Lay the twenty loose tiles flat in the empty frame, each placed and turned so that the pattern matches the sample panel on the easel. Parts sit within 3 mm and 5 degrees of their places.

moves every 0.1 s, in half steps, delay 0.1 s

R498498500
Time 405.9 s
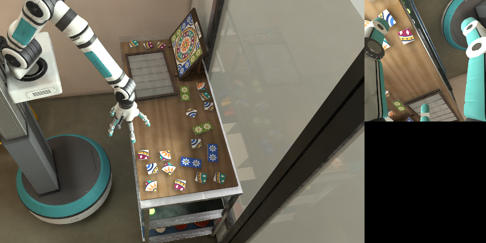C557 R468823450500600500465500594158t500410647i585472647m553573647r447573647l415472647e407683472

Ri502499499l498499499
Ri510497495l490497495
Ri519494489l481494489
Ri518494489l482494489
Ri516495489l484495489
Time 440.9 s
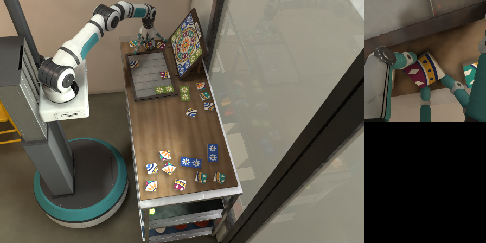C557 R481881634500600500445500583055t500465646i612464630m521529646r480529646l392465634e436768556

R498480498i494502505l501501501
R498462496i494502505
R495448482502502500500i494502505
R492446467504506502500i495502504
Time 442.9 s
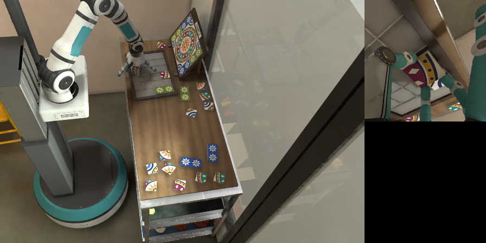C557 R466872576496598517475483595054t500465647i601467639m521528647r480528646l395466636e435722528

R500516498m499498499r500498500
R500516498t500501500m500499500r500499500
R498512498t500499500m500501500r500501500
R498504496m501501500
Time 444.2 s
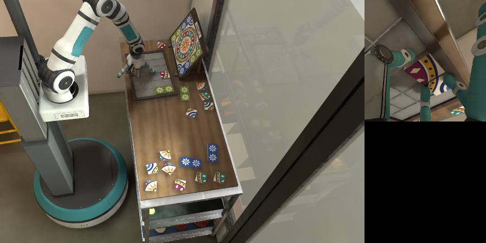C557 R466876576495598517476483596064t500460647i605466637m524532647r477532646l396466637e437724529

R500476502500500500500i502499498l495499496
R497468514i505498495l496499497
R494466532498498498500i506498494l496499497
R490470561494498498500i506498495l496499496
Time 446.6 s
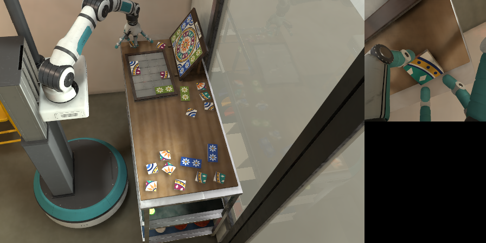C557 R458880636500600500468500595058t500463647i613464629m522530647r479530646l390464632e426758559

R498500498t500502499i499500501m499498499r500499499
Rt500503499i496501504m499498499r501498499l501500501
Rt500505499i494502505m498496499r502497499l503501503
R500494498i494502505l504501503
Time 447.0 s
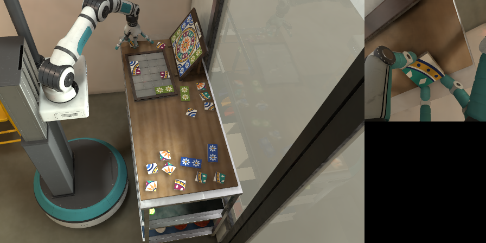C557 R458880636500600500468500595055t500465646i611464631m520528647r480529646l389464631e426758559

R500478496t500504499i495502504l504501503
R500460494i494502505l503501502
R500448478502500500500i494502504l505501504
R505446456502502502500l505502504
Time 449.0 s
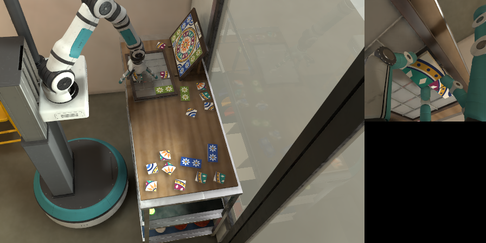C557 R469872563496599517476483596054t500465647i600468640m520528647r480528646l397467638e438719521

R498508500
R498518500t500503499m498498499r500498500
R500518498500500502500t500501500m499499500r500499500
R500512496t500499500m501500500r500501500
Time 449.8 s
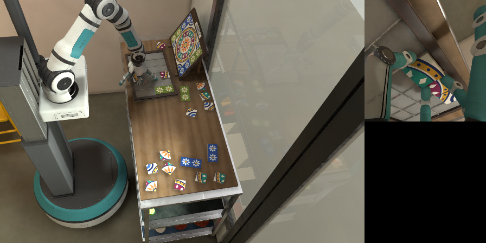C557 R469876563495599516476483596056t500464647i600468640m520529647r479530647l397467638e440722523

Rt500495500m504504500r498503500
Rt500494500m504504500
Rm501502500r499501500
Rt500496500
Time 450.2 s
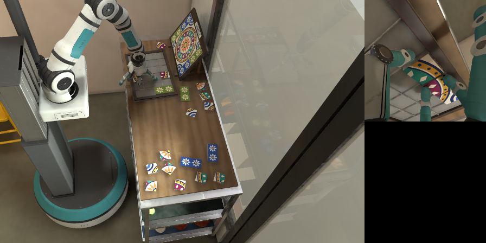C557 R469876563495599516476483596065t500459646i600468640m524533647r477532647l397467638e440722523

R498498498m499499500
R498486498
R502474494t500498501
R509466481t500501501i505498496m501500500l496498497
R520466465500502498500t500503500i509497493l493497494
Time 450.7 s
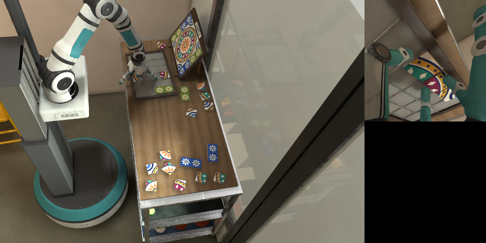C557 R469873563495599516476483596066t500457647i600468640m523532647r477532647l397467638e439720522

R534468439498506498500i510497492r499500500l493497494
R546474416496508500500i508498493
R557480400496510500500i505498496l496499497
R562484391496510498500i503499497l496499496
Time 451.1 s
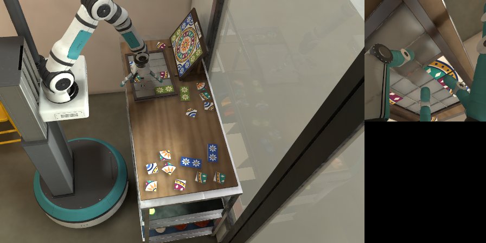C557 R478867548496599515481484597065t500460647i610464631m524532647r477532647l391464632e440715510

R564486387496510498500
R564488387494510498500m499500500
R564490387494510498500i504499497
R564492389494510498500i504499496
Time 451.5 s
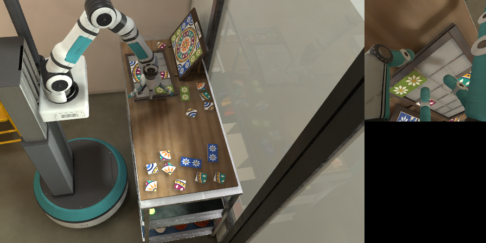C557 R490864528498599513487487598065t500460647i609465633m524532647r476532647l388464630e444714500

R564494387494510498500
R566494387494510498500
R564498387494510500500
R564500389494512500500
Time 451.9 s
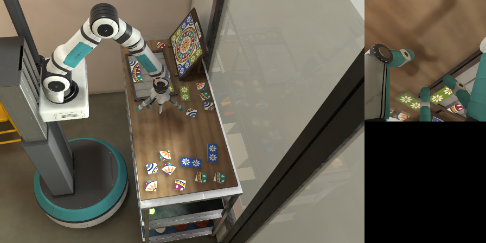C557 R506863501499600510495490599064t500460647i613464629m523532647r476532647l387463629e451717486

R566502389494512498500
R566502387494510498500
R564506387494510498500
R564508389494510498500
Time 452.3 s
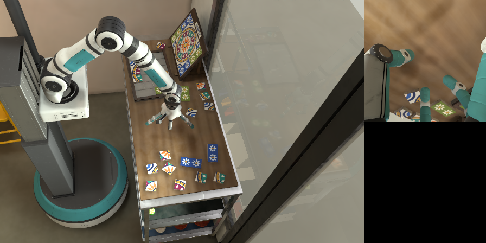C557 R521864478500600506503494600064t500460647i613464629m523532647r476532647l387463629e457723476

R564510389494510498500
R564510389496510500500
R562514391496510500500
R561520395494510498500
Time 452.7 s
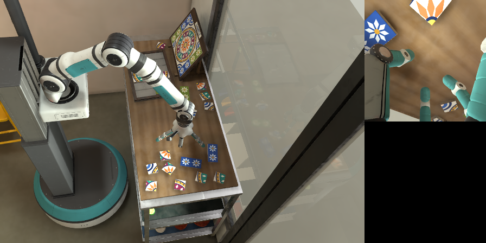C557 R533866457500600504510496599064t500460647i613464629m523532647r476532647l387463629e463731467

R550526412494508498500
R539528431496508498500
R525522458
R511516479
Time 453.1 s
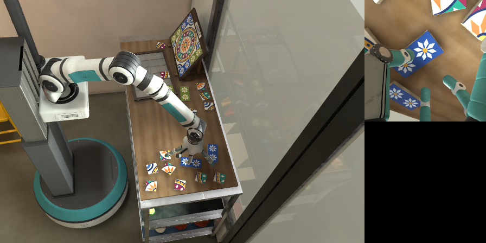C557 R546872436500600501517499599064t500460647i613464629m523532647r476532647l387463629e470746458

R504508494
hold
hold
hold
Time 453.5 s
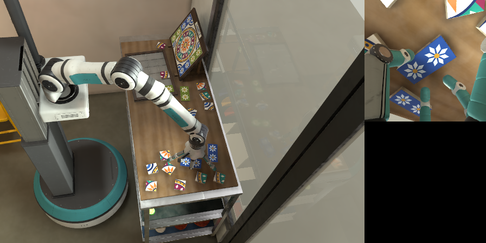C557 R547874435500600500517500599064t500460647i613464629m523532647r476532647l387463629e470747457

hold
hold
R496498504
hold
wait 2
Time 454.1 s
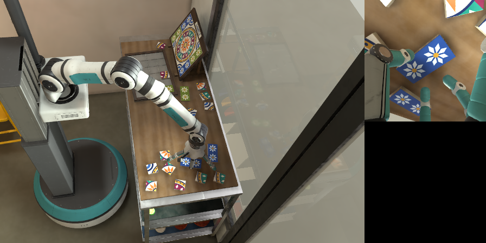C557 R546874435501600500517500599064t500460647i613464629m523532647r476532647l387463629e470747457

R496500500500498500500
R496504498500494500500
R494510498500492500500
R494514498500492500500
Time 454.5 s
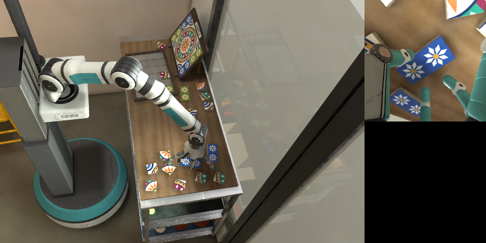C557 R546875435500600500513500599064t500460647i613464629m523532647r476532647l387463629e470747457

R496518498
R498522500t500502500m499498500r501498500
R498520500t500505500m497495500r503496500
R498512500t500505500
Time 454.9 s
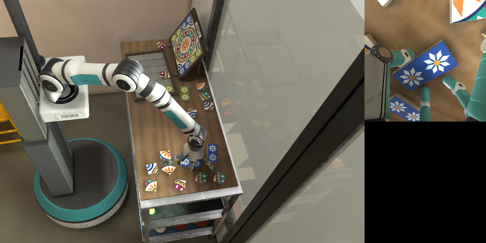C557 R546880435500600500511500599061t500462647i613464629m522531647r477531647l387463629e472750457

R498504500t500505500m497496500r503496500
R498500500t500502499i499500501m498497499r502498499l501500501
Rt500505498i496501504m497495498r503496498l505501504
Ri494502505l506502505
Rt500506498i494502505m497495498r503496498l506502505
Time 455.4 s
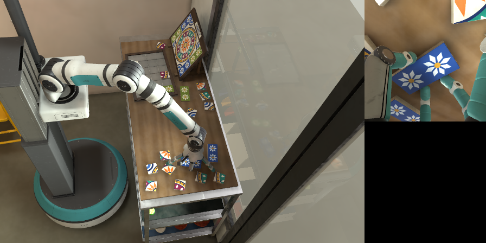C557 R546881435500600500511500599054t500465646i611464631m520528647r480528646l390464631e472751457

Ri494502505r502496499l506502505
R498488500i494502505l506502505
R498468500i494502504l506502504
R493452509i494502504l506502504
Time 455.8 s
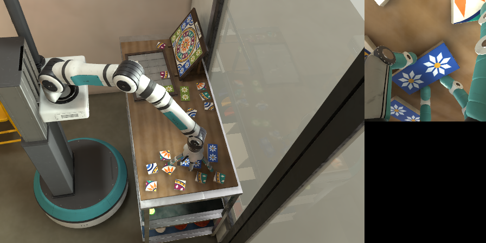C557 R546879435500600500511500599053t500465646i604466637m520528647r480528646l397466637e471749457

R484444525498498500500i494502504l506502504
R471450548498494500500i494502504l506502504
R457458573498492500500
R442470592498492502500
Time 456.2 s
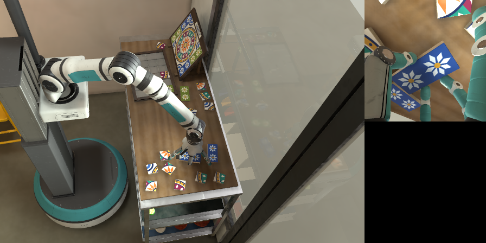C557 R541869442501600499509501600053t500465646i596469641m520528646r480528646l404469642e466737463

R435478607498490502500i497501501m498495499r501496499l502501501
R434484611498490500500
R432486611498490500500
R432490611496488500500
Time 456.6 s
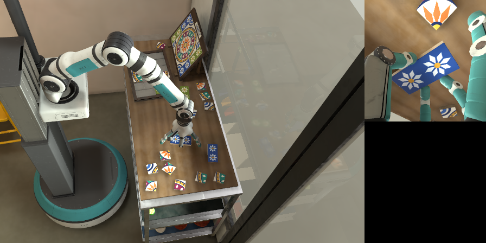C557 R528865464501600497502503600053t500465646i593470643m520528647r480528646l407470643e459725475

R432492611496488500500
R432496611498490502500
R432498611500490502500
R434500611498488500500
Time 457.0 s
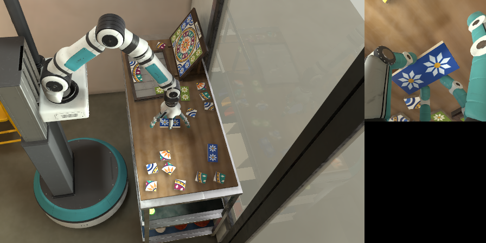C557 R513864488501600494494506600053t500465646i593470643m520528647r480528646l407470643e452718487

R432502611498488500500
R432504611498490500500
R432508609498490500500
R434512609498490500500
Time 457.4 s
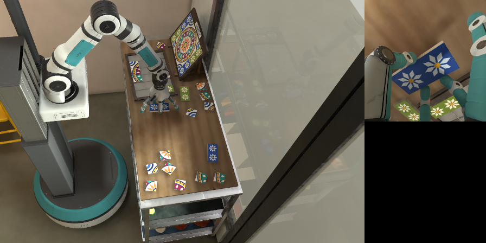C557 R499865512502600492485508599053t500465646i593470643m520528647r480528646l407470643e446716501

R433516607500490500500
R439520597500490500500
R449524578500492500500m499494498
R466522555500494502500
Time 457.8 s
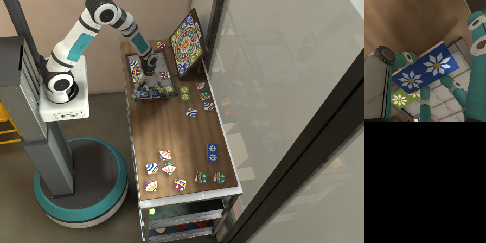C557 R485869534503599490478510597053t500465646i593470643m520528647r480528646l407470643e442718514

R482518529
R491510513
R496504502
hold
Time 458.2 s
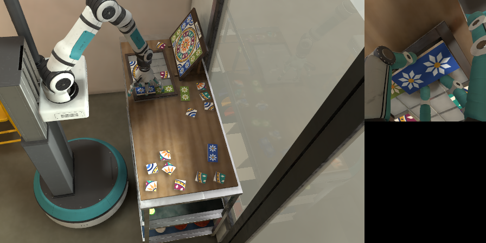C557 R482873540502599490476510597053t500465646i593470643m520527647r480528646l407470643e442720517

hold
hold
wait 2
R500498496
hold
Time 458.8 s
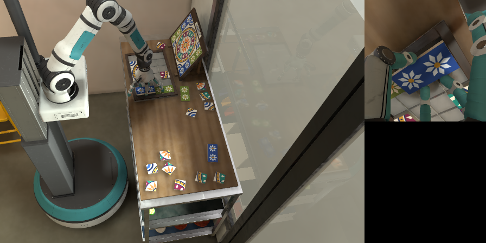C557 R482873540502600490476510597053t500465646i593470643m520527647r480528646l407470643e442720517

R500498496r500495499
hold
hold
R498506498500500498500
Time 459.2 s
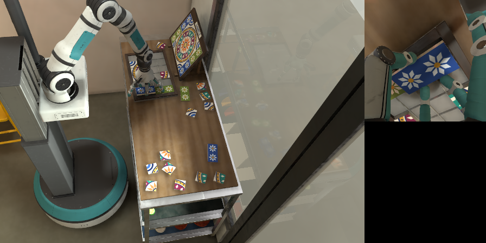C557 R482873540502600490476510597053t500465646i593470643m520527647r479527646l407470643e443720517

R498516498502500496500t500504499m499496499r501497499
R498516498t500501500m500499500r500499500
R498510500t500500499m500501500r500501500
R500504500t500500499r499501500
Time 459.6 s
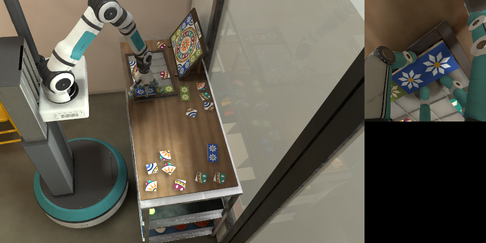C557 R482876540504600491476510597054t500463647i593470643m520528647r480528647l407470643e444722519

Rt500500499m501501500r499501500
Rt500499500r499501500
R498498498t500497501i506498497m503504500r498503500l494498497
Ri511496493m503504500r498504500l488496492
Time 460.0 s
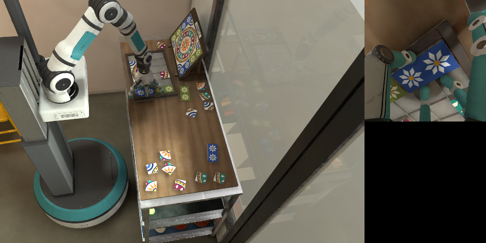C557 R482877540504600491476510597058t500462646i594470642m521529647r478529647l405469643e444722519

Ri512496492r498503500l487496491
Rt500499500i510497493l490497492
Ri507498495m501502500
Rm501502500l497499498
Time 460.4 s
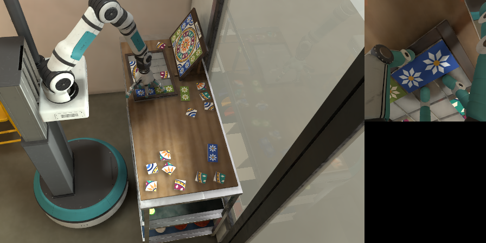C557 R482877540504600491476510597063t500460647i607465634m523532647r477532647l393465633e444722519

R498490498
R498482498m501501500
R498472498i502499498l499500499
R498466498i503499497m500499500l498499498
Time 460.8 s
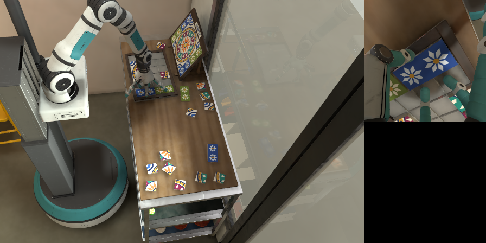C557 R482874540504600491477510597065t500460647i609465633m524533647r476532647l391465633e442720518

R500468498i503499497l497499497
R500476498i503499498
R498486496
hold
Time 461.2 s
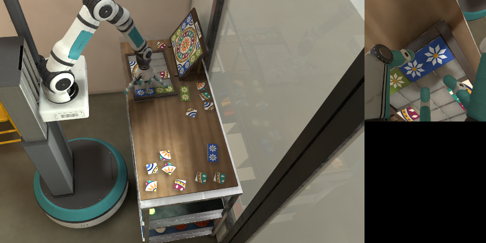C557 R482869540504600491476510597064t500460647i613463629m524532647r476532647l388464630e440717516

hold
hold
B500496500
B502484500
R500498496 B504468500
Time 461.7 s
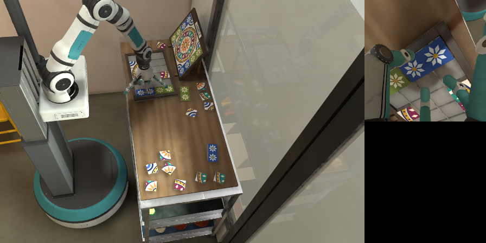C557 R482869539504599491476510597064t500460647i613463629m524532647r476532647l388464630e440717513

B506455499
B506448499
B506450500
B505458500
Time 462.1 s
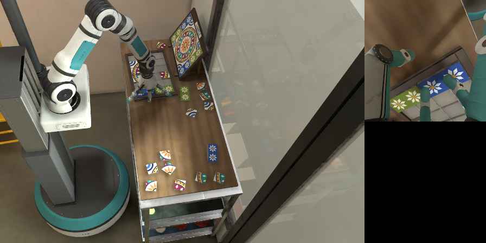C557 R488869520504600491477509597064t500460647i613463629m524532647r476532647l388464630e447717493

B503473500
B501489500
hold
hold
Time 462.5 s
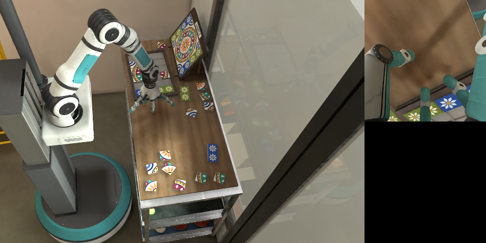C557 R491868511504600491477509597064t500460647i613463629m524532647r476532647l388464630e449717487

hold
hold
hold
R499496484
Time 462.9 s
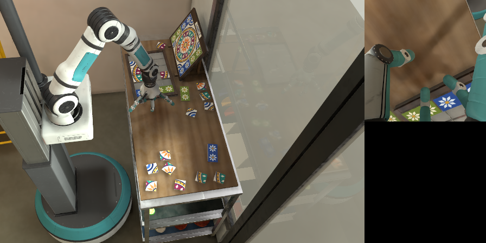C557 R491869511504600491477510597064t500460647i613463629m524532647r476532647l388464630e449717487

R500494468
R504490442502498500500
R504488415504498502500
R506488393
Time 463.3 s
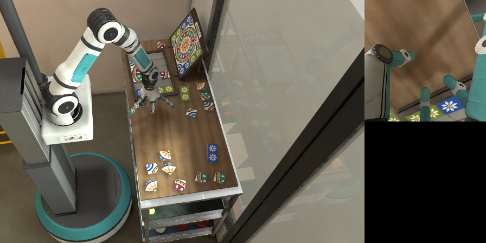C557 R492867503504600492476509597064t500460647i613463629m524532647r476532647l388464630e449714480

R507488381502498502500
R507490377504498500500
R507492375504498500500
R505496375502498502500
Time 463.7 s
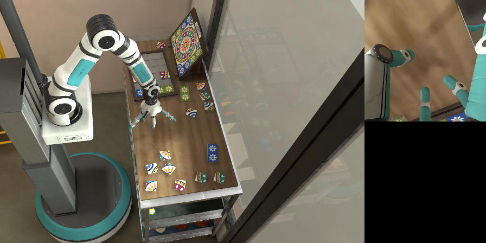C557 R494866478503600496475505597064t500460647i613463629m524532647r476532647l388464630e450711465

R507498375502498502500
R507502375
R507506375502498500500
R507512377502498502500
